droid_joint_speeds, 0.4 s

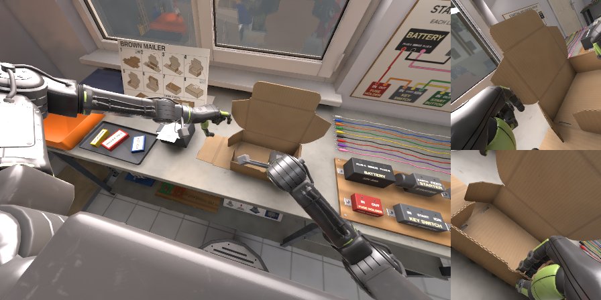R joints 27 17 -52 121 1 -104 56, 404 -51 61, -1 -1 -100, 100 -6 -1, 1, tips 15 37 125, 24 53 126, 6 53 126, -10 40 66, -21 39 60. L joints 95 54 -128 99 43 8 47, 524 164 102, 21 -37 -90, -64 65 -42, 42, tips 15 -8 117, 15 -86 118, 6 -44 74, -10 -40 66, -21 -39 60. Torso joints 396. Base. Head 16 54. Camera 92 22 595, 56 16 -81, 28 -96 0

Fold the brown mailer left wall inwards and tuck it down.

[0.01, 0.00, 0.00, 0.01, 0.01, -0.02, 0.00, 1.00, 0.013, 0.095, -0.055, -0.013, -0.049, -0.026, -0.002, -0.045, -0.029, 0.000, 0.000, -0.011, 0.002, 0.000, -0.007, -0.30, -0.32, -0.03, -0.66, -0.55, 0.67, 0.26, 0.56, 0.000, 0.000, 0.000, 0.000, 0.000, 0.000, 0.000, 0.000, 0.000, 0.000, 0.000, 0.000, 0.000, 0.000, 0.000, -0.004, 0.000, 0.000, 0.000, 0.00, 0.00]
